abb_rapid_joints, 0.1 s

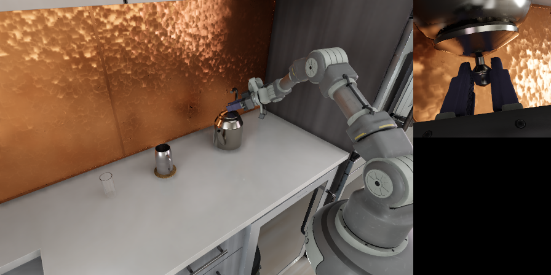R joints 65 58 -3 75 -89 -50 56, 463 -581 209, 87 -14 -47, 16 99 0, 23. Torso joints 308. Camera 400 489 751, 14 -82 -56, -99 -17 0
MoveAbsJ [64.6,57.8,-3.3,75.2,-89.3,-49.9,55.9], vmax, fine, tool0;
g_MoveTo 22.7;
Set_torso [307.8];

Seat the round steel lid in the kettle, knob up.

MoveAbsJ [64.6,57.9,-3.3,75.1,-89.3,-49.9,56.0], vmax, fine, tool0;
g_MoveTo 51.7;
